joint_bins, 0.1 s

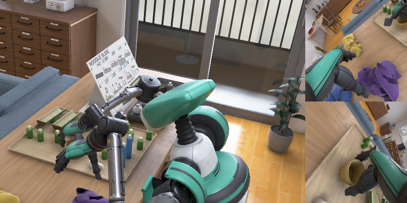R joints 128 20 -91 100 66 -98 73, 583 -9 51, 0 -25 -97, 100 -2 0, 87, tips 15 -5 124, 24 97 125, 6 98 125, -10 40 66, -21 39 60. L joints 153 86 -74 131 103 -104 46, 397 289 206, 0 0 -100, -100 0 0, 96, tips 15 12 123, 21 -106 124, 4 -106 125, -13 -107 122, -28 -104 102. Torso joints 65. Base. Camera -65 1146 975, 25 -84 -47, -94 -33 9

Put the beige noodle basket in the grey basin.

128 128 128 128 128 128 128 207 128 130 128 128 126 128 128 126 128 128 128 128 128 128 128 128 128 128 128 128 128 128 255 128 128 128 128 128 128 128 128 128 128 128 128 128 128 128 128 128 128 128
